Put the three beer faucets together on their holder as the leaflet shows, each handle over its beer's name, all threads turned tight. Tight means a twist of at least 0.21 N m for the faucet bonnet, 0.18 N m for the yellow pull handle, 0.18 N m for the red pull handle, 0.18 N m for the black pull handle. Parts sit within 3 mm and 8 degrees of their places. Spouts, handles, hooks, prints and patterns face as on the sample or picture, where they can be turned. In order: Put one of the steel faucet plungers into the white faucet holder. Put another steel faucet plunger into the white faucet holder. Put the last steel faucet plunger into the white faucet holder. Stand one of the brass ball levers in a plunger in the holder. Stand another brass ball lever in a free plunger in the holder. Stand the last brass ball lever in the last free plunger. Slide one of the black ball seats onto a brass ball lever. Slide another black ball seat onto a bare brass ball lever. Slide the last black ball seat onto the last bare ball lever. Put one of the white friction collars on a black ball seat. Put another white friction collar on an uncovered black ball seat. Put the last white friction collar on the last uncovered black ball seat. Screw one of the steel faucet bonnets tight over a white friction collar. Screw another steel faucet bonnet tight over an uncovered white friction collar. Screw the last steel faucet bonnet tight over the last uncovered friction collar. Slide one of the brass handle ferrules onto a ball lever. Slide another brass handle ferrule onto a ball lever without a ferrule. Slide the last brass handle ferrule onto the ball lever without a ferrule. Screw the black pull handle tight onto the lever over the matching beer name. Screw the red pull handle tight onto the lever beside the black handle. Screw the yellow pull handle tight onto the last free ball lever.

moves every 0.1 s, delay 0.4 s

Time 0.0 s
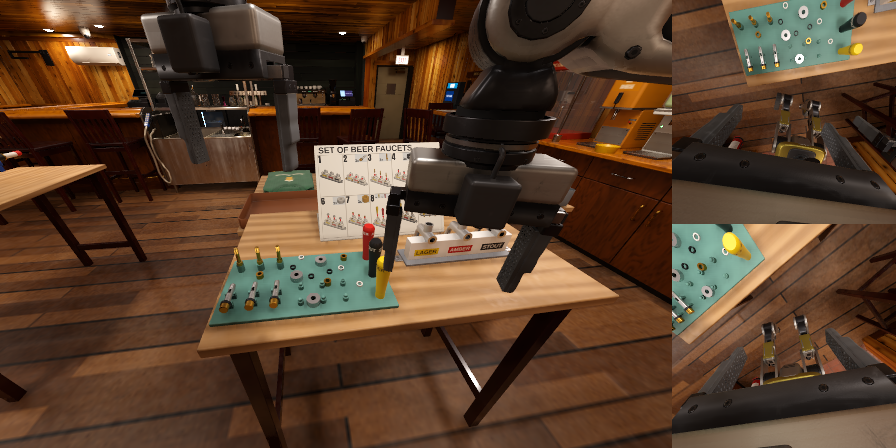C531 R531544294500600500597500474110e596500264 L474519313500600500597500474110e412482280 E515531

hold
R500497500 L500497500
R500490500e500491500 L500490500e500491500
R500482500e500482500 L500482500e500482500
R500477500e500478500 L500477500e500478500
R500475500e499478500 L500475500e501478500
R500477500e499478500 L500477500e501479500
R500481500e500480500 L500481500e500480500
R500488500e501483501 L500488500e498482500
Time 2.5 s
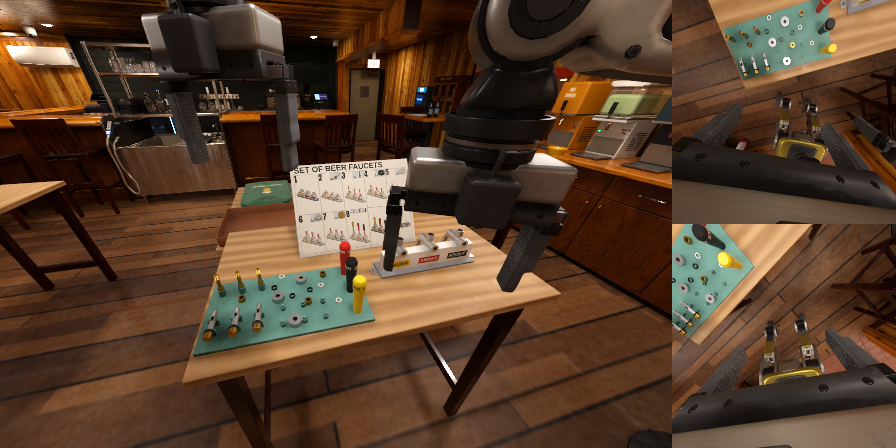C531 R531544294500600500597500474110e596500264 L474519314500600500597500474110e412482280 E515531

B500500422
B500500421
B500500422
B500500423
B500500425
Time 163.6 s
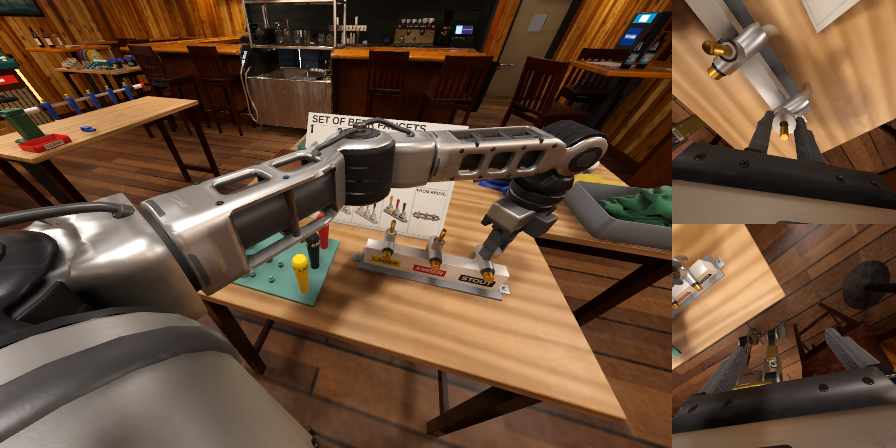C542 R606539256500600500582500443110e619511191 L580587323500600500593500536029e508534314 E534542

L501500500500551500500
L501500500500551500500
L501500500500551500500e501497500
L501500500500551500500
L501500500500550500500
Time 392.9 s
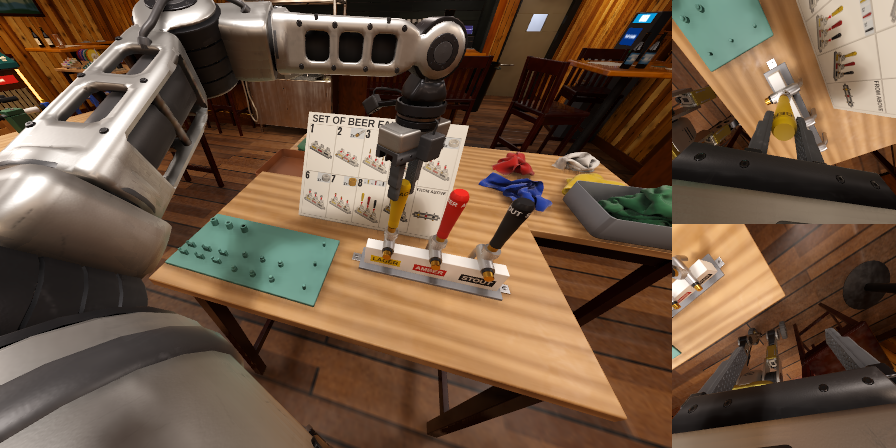C542 R606538256500600500582500443110e619511191 L532561337500600500583500555030e459505330 E534542

L500500500500552500500
L500500500500552500500e500504501
L500500500500552500500
L500500500501552500500
L500500500501551500500e500503501
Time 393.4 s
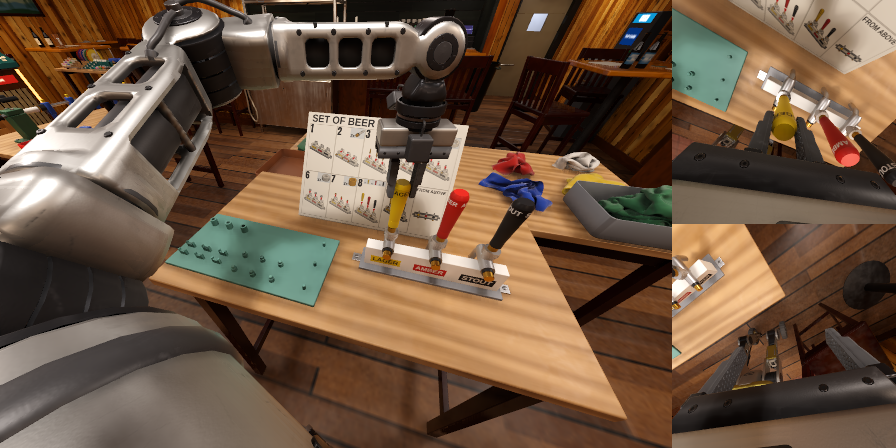C542 R606538256500600500582500443110e619511191 L531561337500600500599500488030e459508332 E534542

L500500500500551500500
L500500500500552500500
L500500500500552500500
L500500500500552500500e501504501
L500500500500552500500
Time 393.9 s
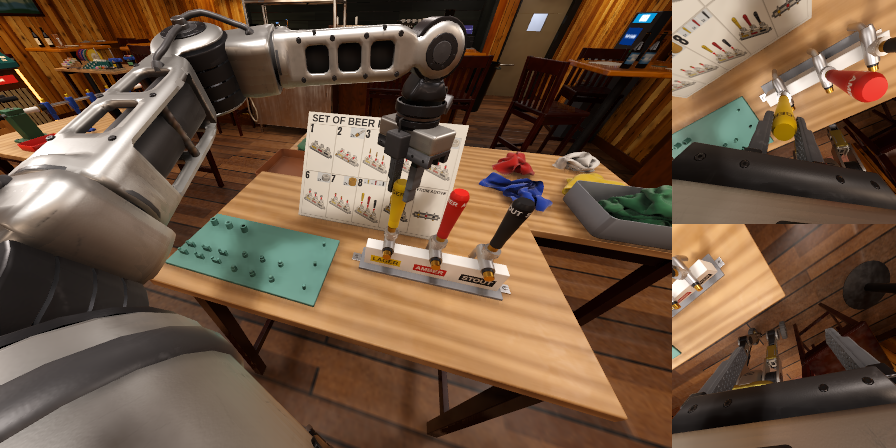C542 R606538256500600500582500443110e619511191 L531561336500600500545500411030e459511332 E534542

L500500500500551500500e499501500
L500500500500551500500
L500500500500552500500
L500500500500552500500
L500500500500552499500e500503501
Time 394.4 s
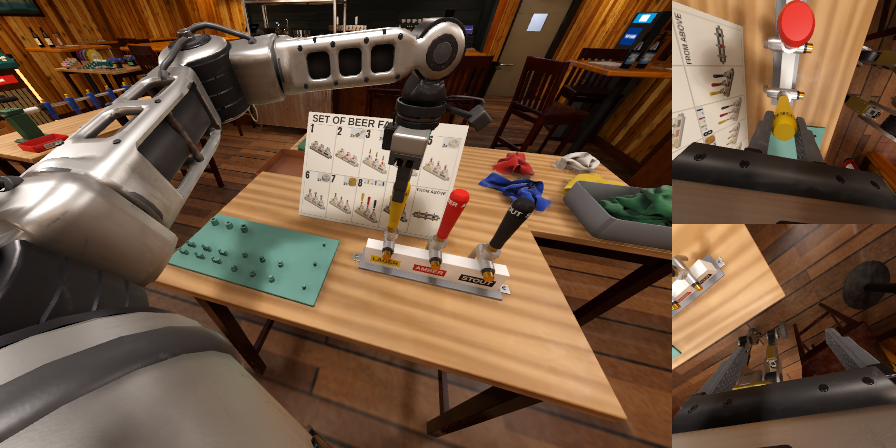C542 R606538256500600500582500443110e619511191 L531561337500600500451500413030e460514333 E534542

L500500500500551499500
L500500500500551500500
L500500500500552500500e499502500
L500500500500552500500
L500500500500552500500
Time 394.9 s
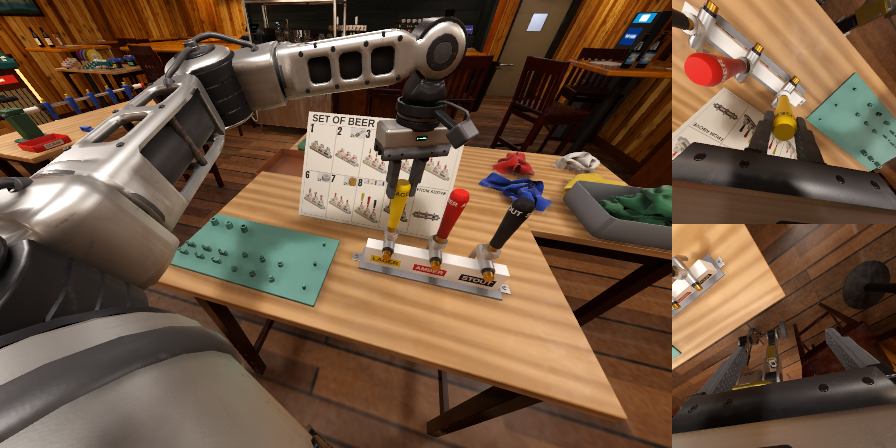C542 R606538256500600500582500443110e619511191 L531561337500600500400500492030e460516334 E534542

L500500500499552500500
L500500500499548500500e500501500
L500500499500529500500
L500500500500510500500
hold
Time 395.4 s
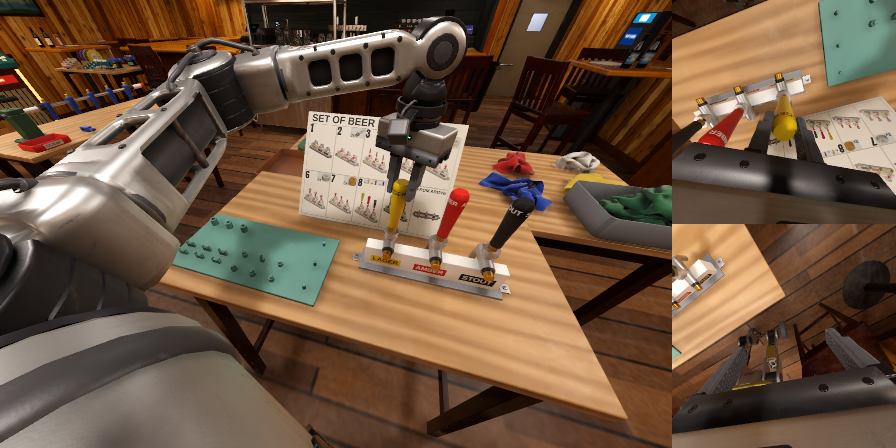C542 R606538256500600500582500443110e619511191 L531561337500600500438500578030e460518334 E534542

hold
L500500500500500500510
hold
hold
hold
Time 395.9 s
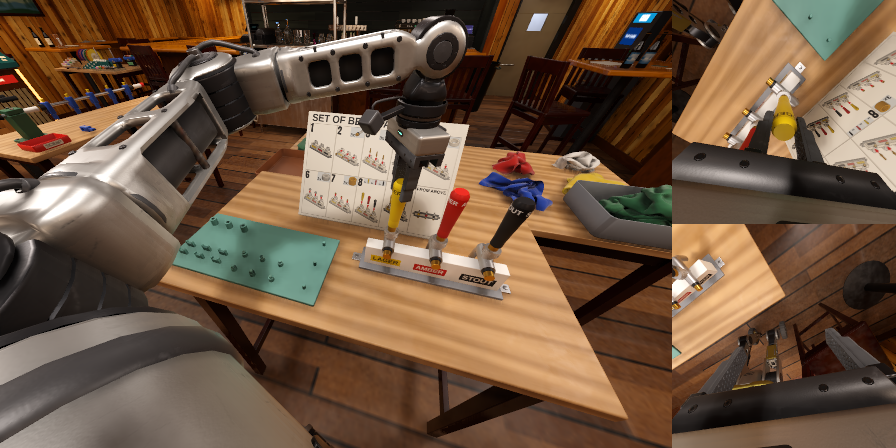C542 R606538256500600500582500443110e619510191 L531561337500600500479500598030e460518334 E534542

L500500500500496500500
L500500500500478500500
L500500500500459500500
L500500500500450500500
L500500500500449500500e499494499
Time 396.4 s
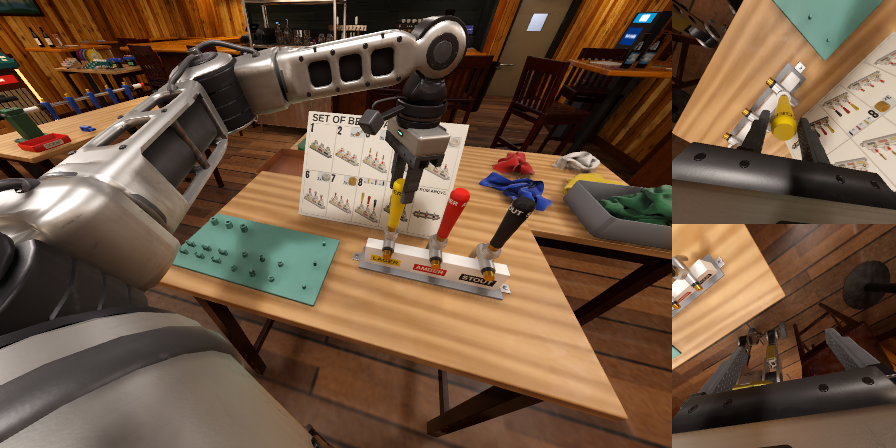C542 R606538256500600500582500443110e619510191 L531561337500600500479500598040e460518334 E534542

L500500500500449500500
L500499500500448500500
L500500500500448500500
L500500500500449500500e498494499
L500500500500449500500
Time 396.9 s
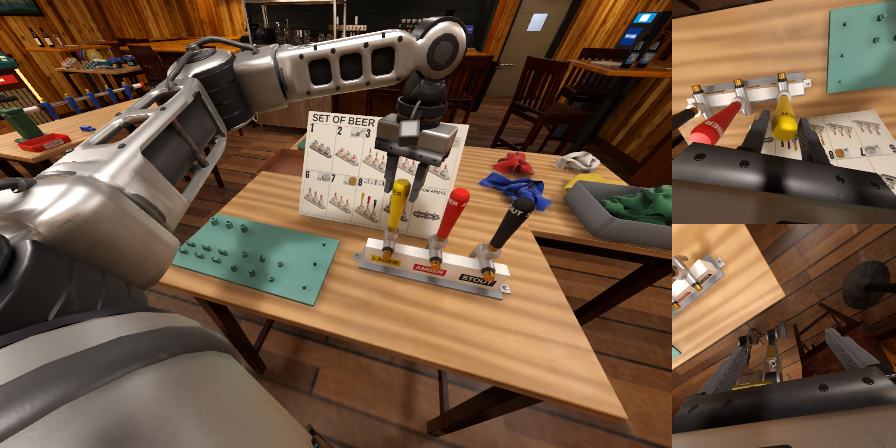C542 R606538256500600500582500443110e619511191 L532561337500600500415500553040e460517334 E534542

L500500500500448500500
L500500500500448500500
L500500500500448500500e499495499
L499500500500449500500
L500500500500449500500
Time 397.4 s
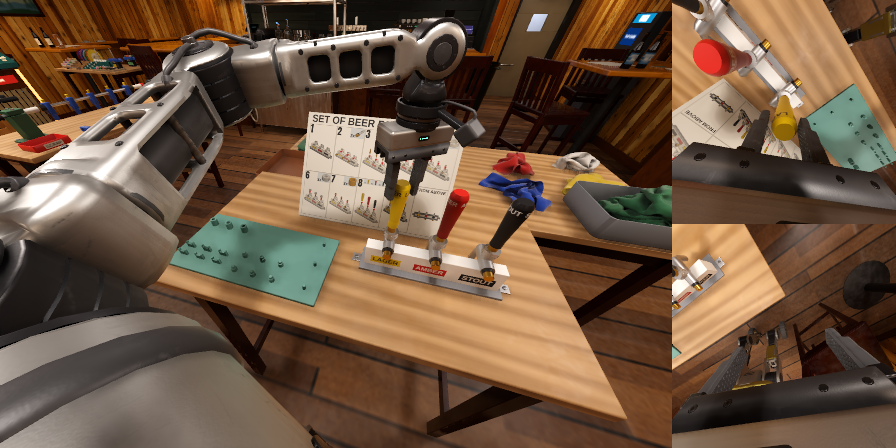C542 R606538256500600500582500443110e619511191 L532561337500600500409500459040e460515333 E534542

L500500500500448500500e499493498
L500500500500448500500
L500500500500449500500
L500500500500449500500
L500500500500448500500e500493498
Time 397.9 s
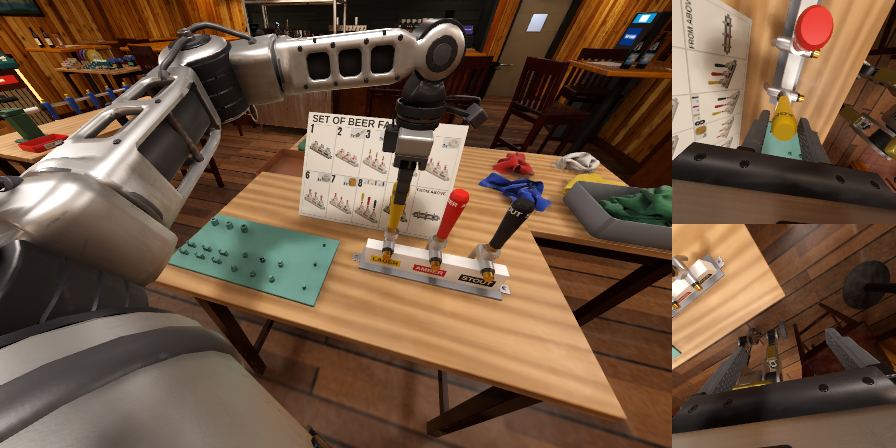C542 R606538256500600500582500443110e619511191 L531561337500600500484500401040e460514333 E534542

L500500499500448500500
L500499500500449500500
L500500500500449500500
L500500500500448500500e500493498
L500500500500448500500
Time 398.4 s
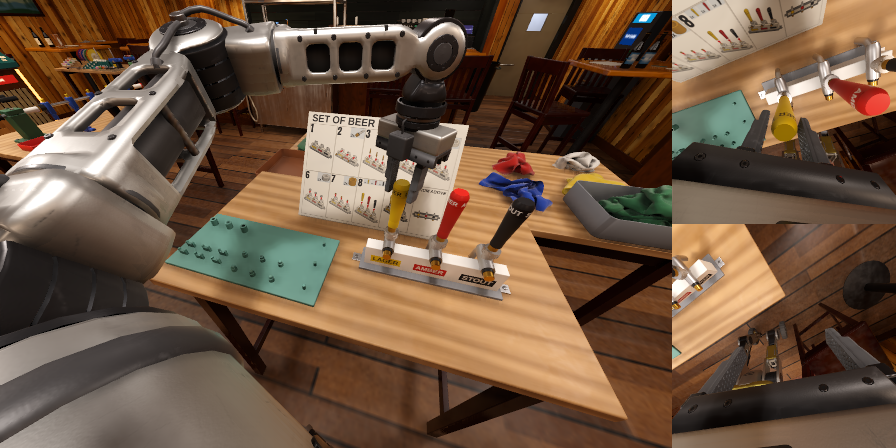C542 R606538256500600500582500443110e619511191 L531561337500600500573500432040e460510332 E534542

L500500500500449500500
L500501500500452500500e500494498
L500500500500470500500
hold
L500500500500498499500
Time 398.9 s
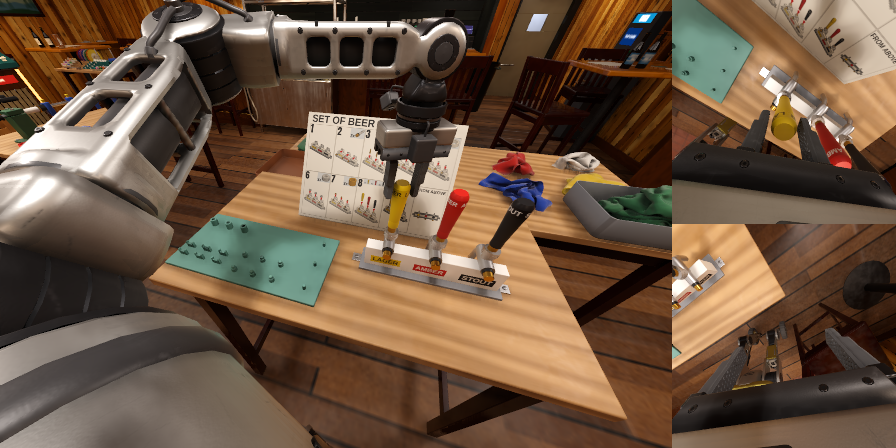C542 R606538256500600500582500443110e619511191 L531561337500600500597500522040e460507331 E534542

L500500500500500499460
hold
hold
hold
L500500500500504500500
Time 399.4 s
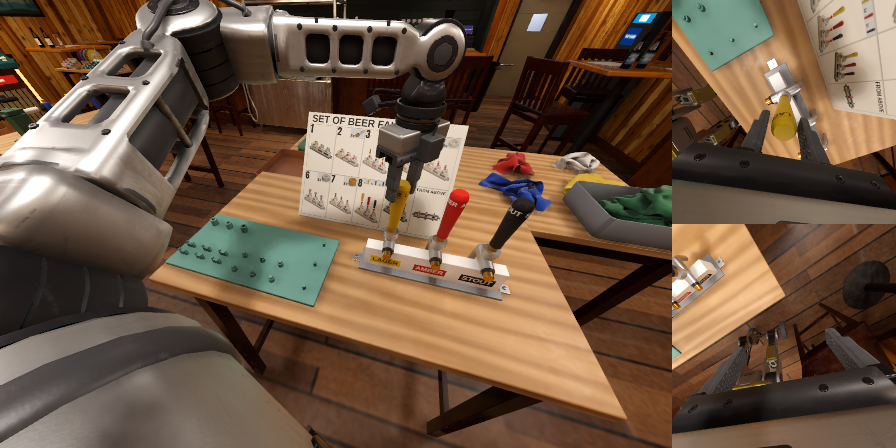C542 R606538256500600500582500443110e619511191 L531561337500600500583500556039e459506331 E534542

L500500500500522500500
L500500500501541500500
L500500500500549500500e500504501
L500500500500551500500
L500500500501552500500
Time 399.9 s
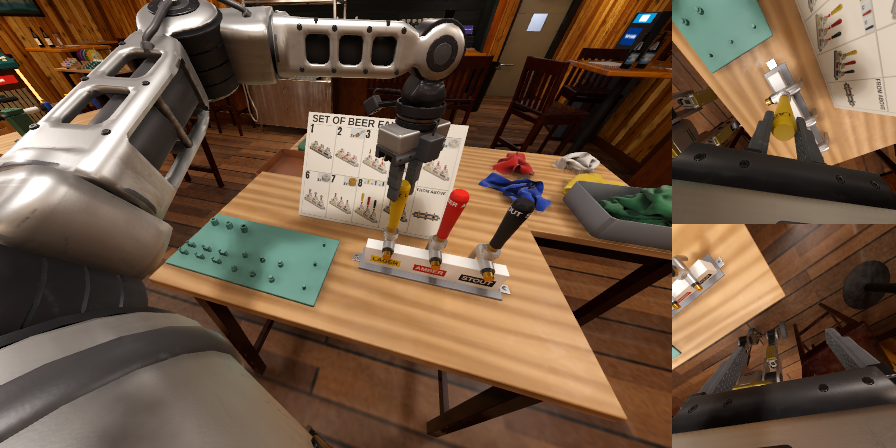C542 R606538256500600500582500443110e619511191 L531561337500600500587500550030e459506331 E534542

L500500500500552500500e500505502
L500500500500552500500
L500500500500551500500
L500500500500551500500e500504501
L500500500500552500500
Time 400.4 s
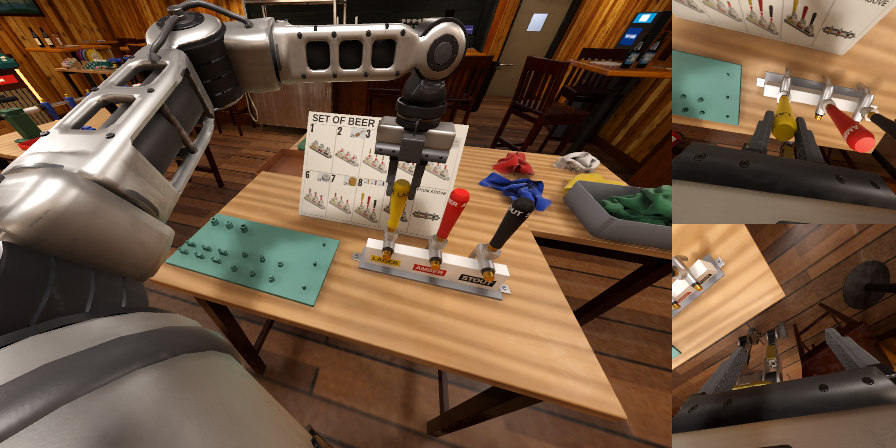C542 R606538256500600500582500443110e619511191 L531561337500600500591500460030e460509332 E534542

L500500500500552500500
L500500500500551500500e500504501
L500500500500551500500
L500500500500552500500
L500500500500552500500e501504501
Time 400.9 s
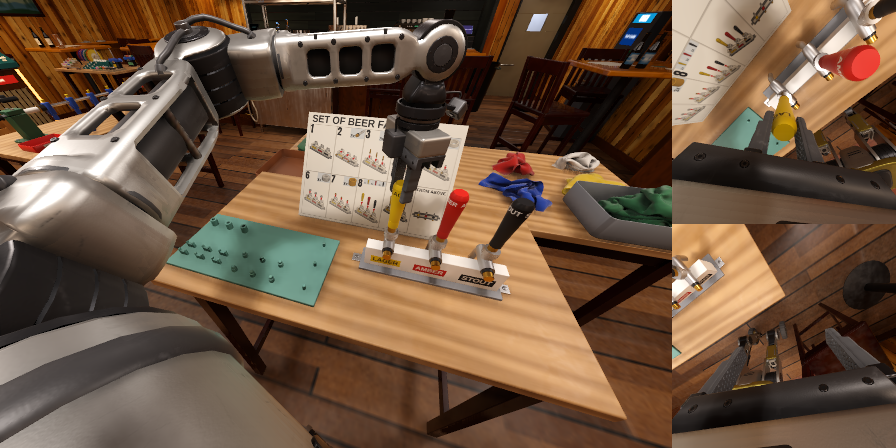C542 R606539256500600500582500443110e619511191 L531561337500600500517500402030e460512333 E534542

L500500500500552500500
L500500500500552500500
L500500500500551500500e499501500
L500500500500551500500
L500500500500552500500
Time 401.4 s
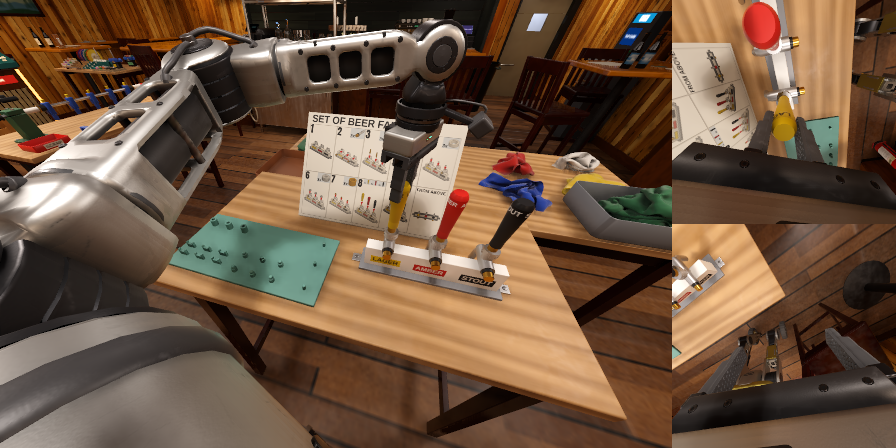C542 R606539256500600500582500443110e619511191 L531562337500600500428500430030e460515333 E534542

L500500500500552500500
L500500500500552500500e501504501
L500500500500552500500
L500500500500551500500e501501500
L500500500500551500500
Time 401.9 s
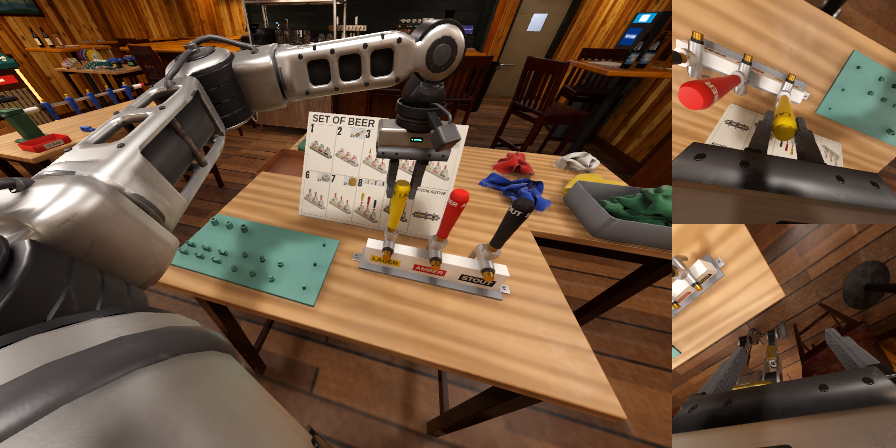C542 R606538256500600500582500443110e619511191 L531561337500600500402500521030e460517334 E534542

L500500500500548500500
L500500500500530500500
L500500500500511500500
hold
hold
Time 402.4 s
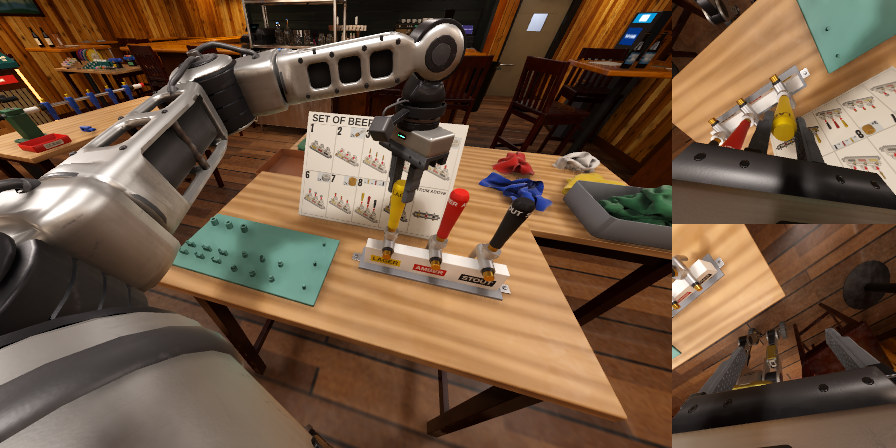C542 R606538256500600500582500443110e619511191 L531561337500600500462500592030e460518334 E534542

L500500500500500500510
hold
hold
hold
L500500500500496500500
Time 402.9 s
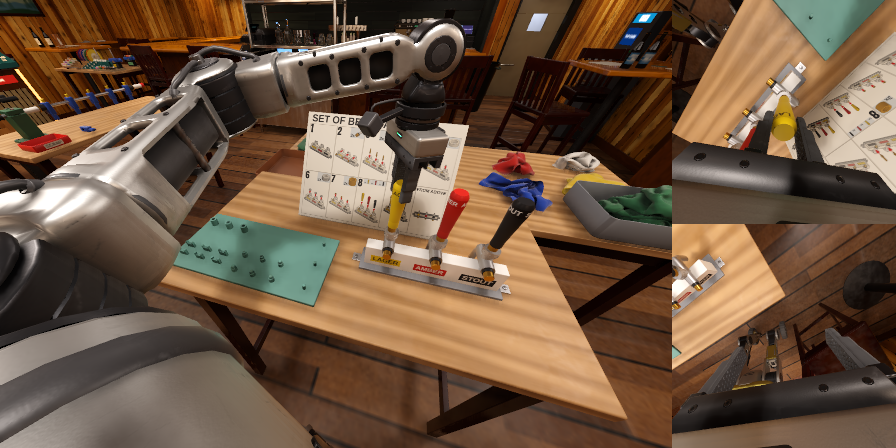C542 R606538256500600500582500443110e619511191 L531561337500600500479500598030e460519334 E534542

L500500500500478500500e499495499
L500500500500459500500
L500499500500451500500
L500500500500449500500
L500500500500449500500e500494499
L500500500500449500500
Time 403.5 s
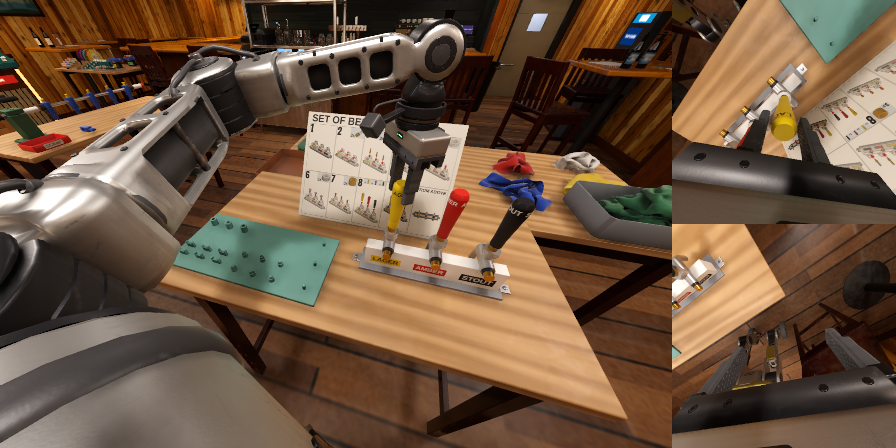C542 R606538256500600500582500443110e619511191 L531561337500600500466500594040e460518334 E534542

L500500500500449500500
L500501500499449500500
L500500500500448500500e499494499
L500500500500448500500
L500499500500449500500
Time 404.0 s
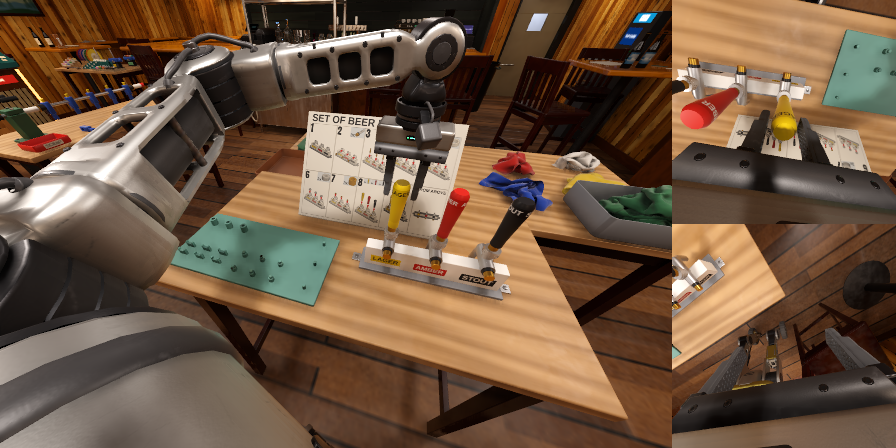C542 R606538256500600500582500443110e619510191 L531561337500600500404500526040e460516334 E534542

L500500500500449500500
L500500500500449500500e500495499
L500500500500449500500
L500500500500449500500
L500500500500449500500e500493498
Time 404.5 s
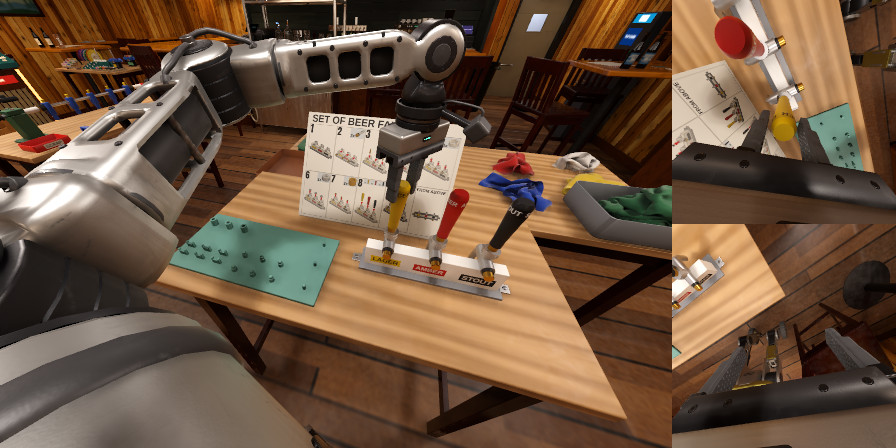C542 R606538256500600500582500443110e619511191 L531561337500600500424500435040e460515333 E534542

L500500500500449500500
L500500500500449500500
L500500500499449500500
L500500500500449500500e499493498
L500500500500449500500
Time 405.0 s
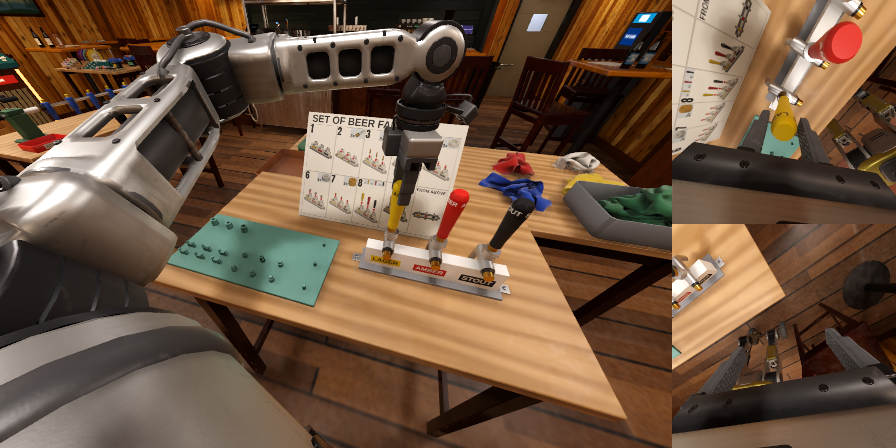C542 R606538256500600500582500443110e619511191 L531561337500600500511500401040e460512333 E534542

L500500499500449500500
L500500500500449500500e499494498
L500500500500449500500
L500500500500449500500
L500500500500449500500e500493498
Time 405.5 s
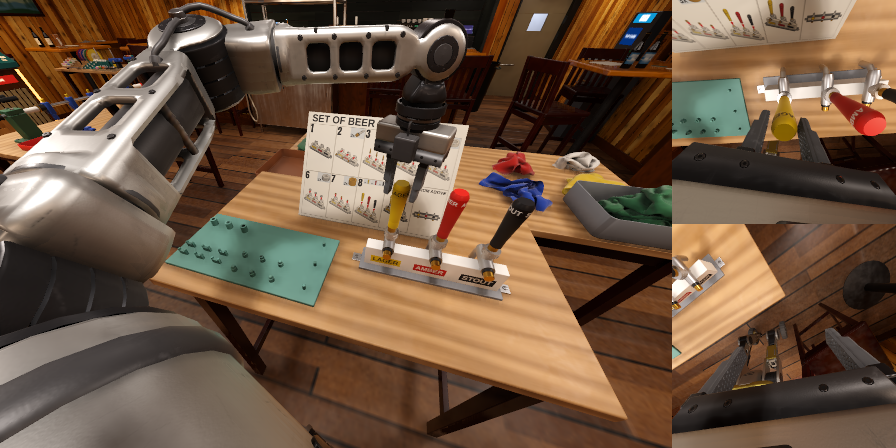C542 R606538256500600500582500443110e619511191 L531561337500600500588500453040e460510332 E534542

L500500500500449500500
L500500500501452500500
L500500500500470500500
hold
hold
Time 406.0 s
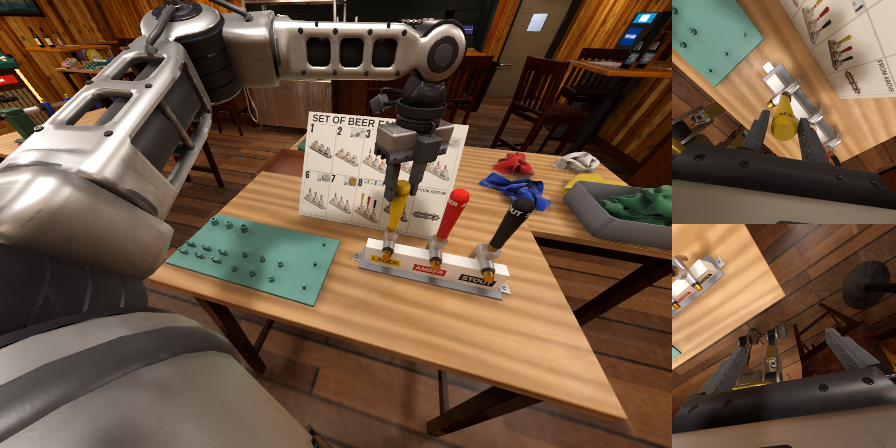C542 R606538256500600500582500443110e619511191 L531562337500600500589501546040e460507331 E534542

L500500500500500500460
hold
hold
hold
L500500500500504500500
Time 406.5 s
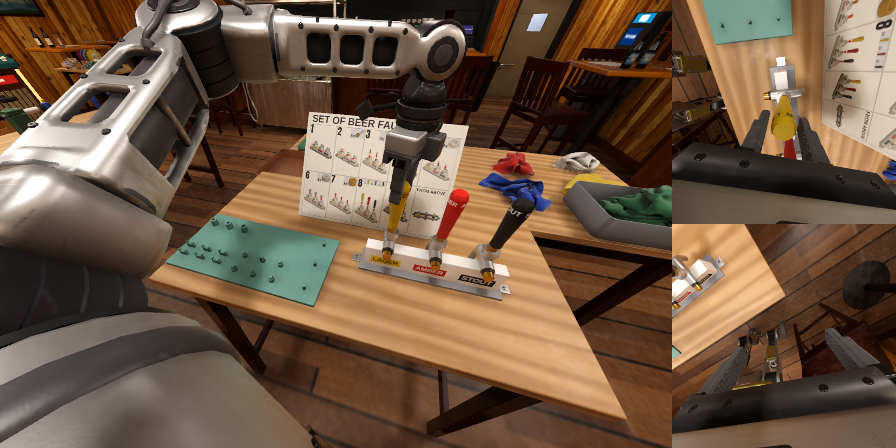C542 R606539256500600500582500443110e619511191 L531562337500600500559500581040e460505331 E534542

L500500500500522500500e499500500
L500500500500540500500
L500500500500549500500
L500500500500551500500e499506502
L500500500500551500500
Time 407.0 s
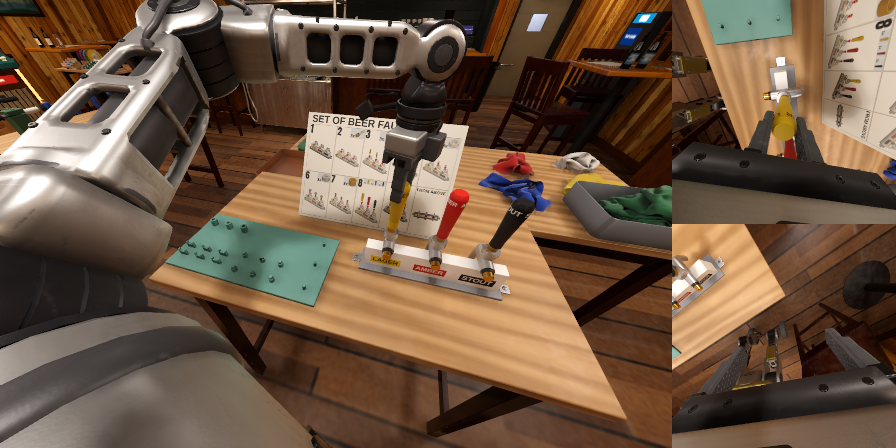C542 R606539256500600500582500443110e619511191 L531562337500600500561500579029e460506331 E534542

L500500500500551500500
L500500500500551500500e499504501
L500500500500551500500
L500500500500551500500
L500500500500551500500
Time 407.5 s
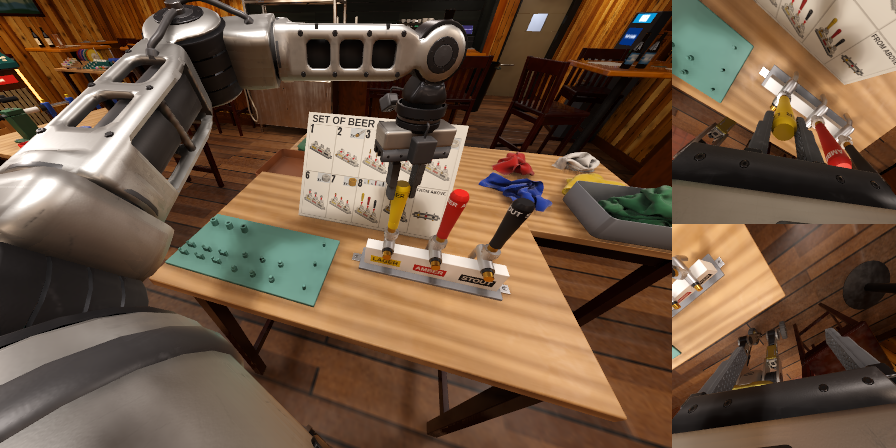C542 R606539256500600500582500443110e619511191 L531562337500600500600500504029e460508332 E534542

L500500500500551500500e500503501
L500500500500551500500
L500500500500552500500
L500500500500552500500e500504501
L500500500500551500500
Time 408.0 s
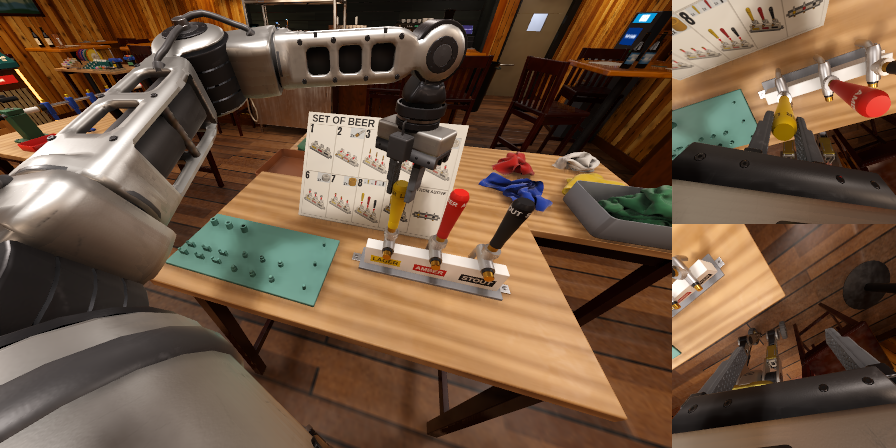C542 R606538256500600500582500443110e619511191 L531561337500600500552500415029e460512333 E534542

L500500500500551500500
L500500500500551500500
L500500500500551500500e500501500
L500500500500551500500
L500500500500551500500
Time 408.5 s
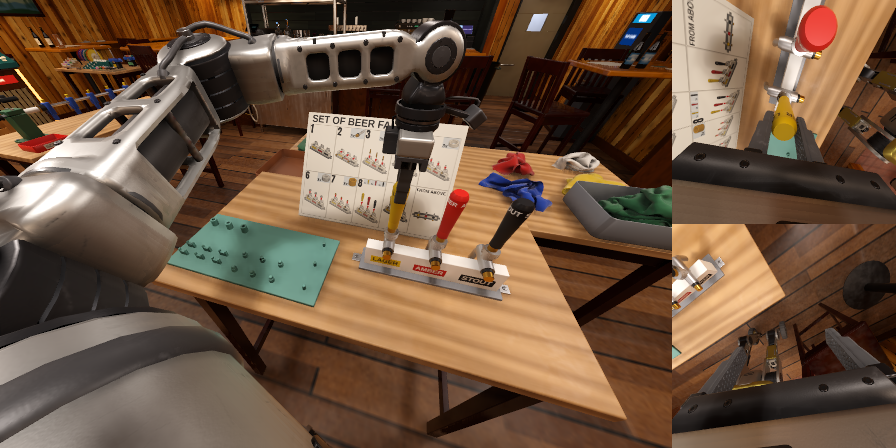C542 R606539256500600500582500443110e619511191 L531562337500600500468500405029e460514333 E534542

L500500500500551500500
L500500500500551500500e500501500
L500500500500551500500
L500500500500548500500
L500500500500530500500
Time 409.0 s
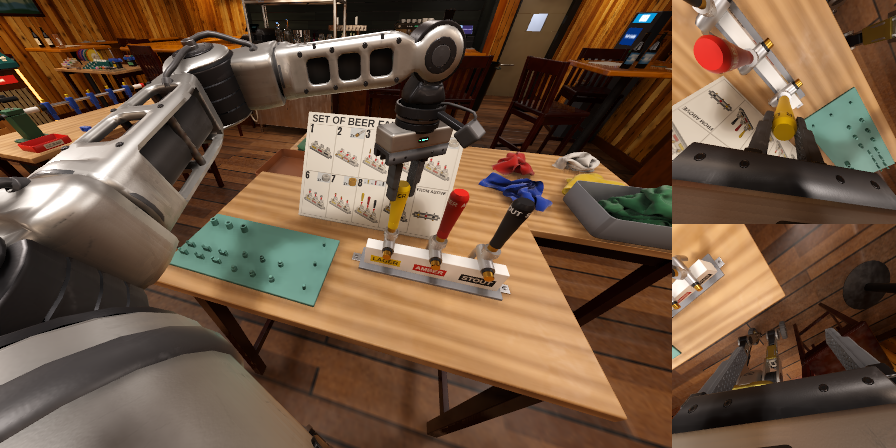C542 R606538256500600500582500443110e619511191 L531562337500600500404500473029e460516334 E534542

hold
hold
hold
L500500500500505500500
L500500500500508500500
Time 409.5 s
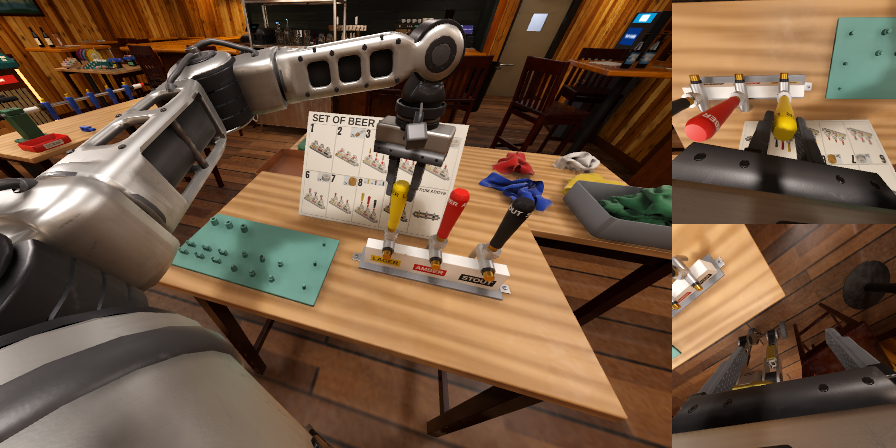C542 R606538256500600500582500443110e619511191 L531561337500600500415500552029e460518334 E534542

hold
L500500500500503500500
hold
hold
L500500500500501500513
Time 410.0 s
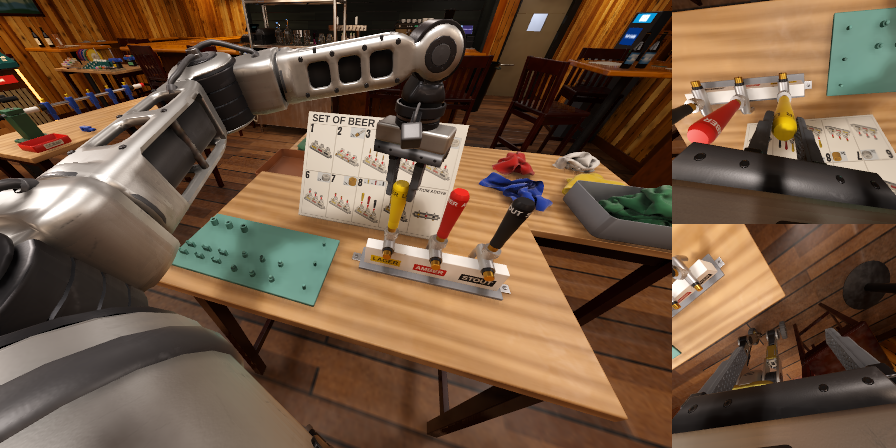C542 R606538256500600500582500443110e619511191 L531561337500600500418500557029e460518334 E534542

hold
hold
hold
L500496500
L500488500
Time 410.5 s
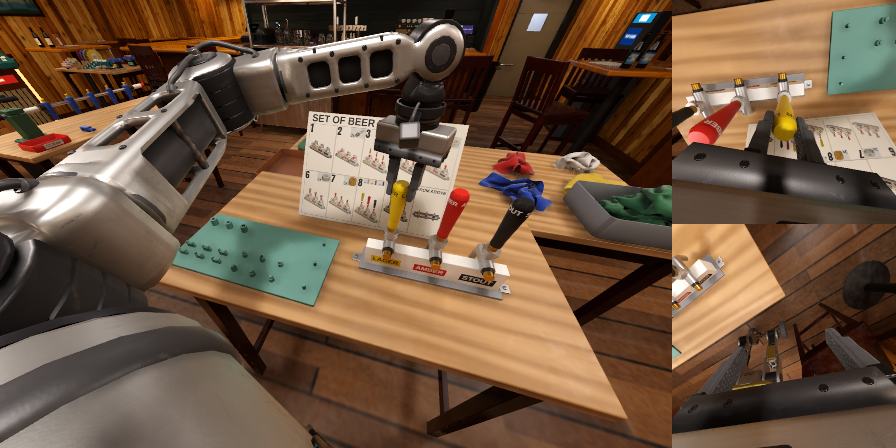C542 R606538256500600500582500443110e619511191 L531561337500600500419500559043e460518334 E534542

L500478499
L500469498
L497469490e501482496
L493476475
L489485464
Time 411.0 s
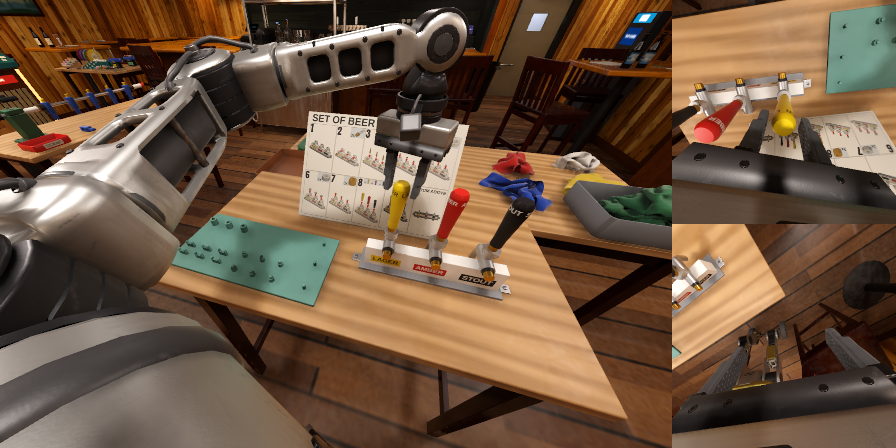C542 R606538256500600500582500443110e619511191 L531558337500600500419500559042e460517334 E534542

L488491460
L490495464
L493498474
L496499486
L498499495
